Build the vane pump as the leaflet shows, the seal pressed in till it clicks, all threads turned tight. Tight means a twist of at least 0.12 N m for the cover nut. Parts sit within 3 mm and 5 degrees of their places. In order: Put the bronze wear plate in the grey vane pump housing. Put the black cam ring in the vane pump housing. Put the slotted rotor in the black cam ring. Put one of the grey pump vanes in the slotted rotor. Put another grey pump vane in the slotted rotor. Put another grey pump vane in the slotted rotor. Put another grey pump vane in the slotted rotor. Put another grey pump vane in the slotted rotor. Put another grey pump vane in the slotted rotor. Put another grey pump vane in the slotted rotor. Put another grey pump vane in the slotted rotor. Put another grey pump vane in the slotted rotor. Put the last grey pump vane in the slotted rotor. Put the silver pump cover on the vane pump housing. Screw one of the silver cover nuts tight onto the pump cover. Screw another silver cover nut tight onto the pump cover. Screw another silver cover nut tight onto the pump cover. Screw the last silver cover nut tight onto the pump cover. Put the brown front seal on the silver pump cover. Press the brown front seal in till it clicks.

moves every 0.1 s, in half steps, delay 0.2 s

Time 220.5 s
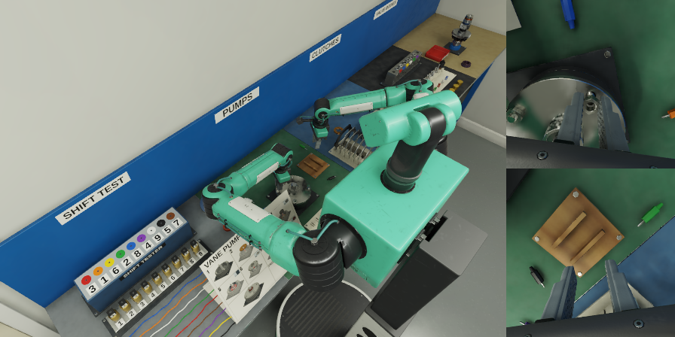C551 R568788523500600501484499599032e657705509 L520799469499600500463500593016e469720397

L501500496
L501502496
L503504497
L503506499
L503506499
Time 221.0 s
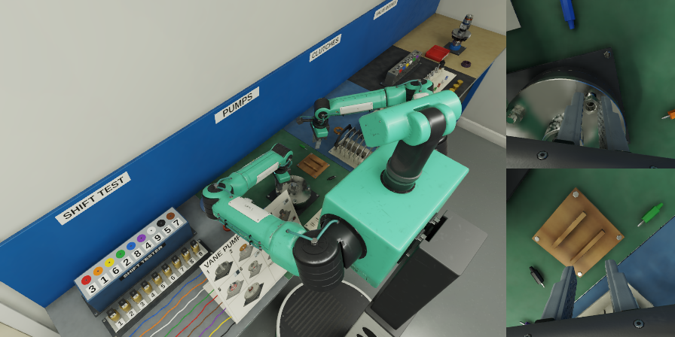C551 R568788523500600501484499599032e657705509 L520800469499600499463500593016e469720397

L501506498
L500508496
L500508496
L499504497
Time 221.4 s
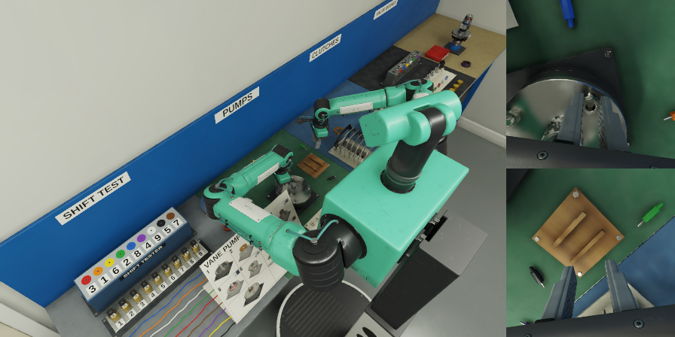C551 R568788523500600501484499599032e657705509 L521801469499600499463500593016e470721397

hold
hold
L499502497500516500500
L499504497500538500500
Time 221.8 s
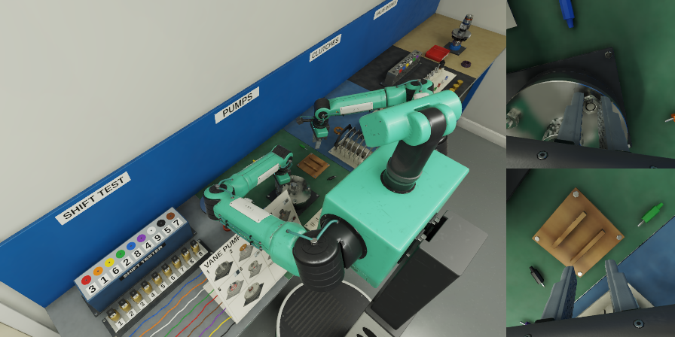C551 R568787523500600501484499599032e657705509 L521802469499600500463500593016e470721397

L500504496500570500500e502484512
L500504496500598500500
L500504496500614500500
L500504496498618499500
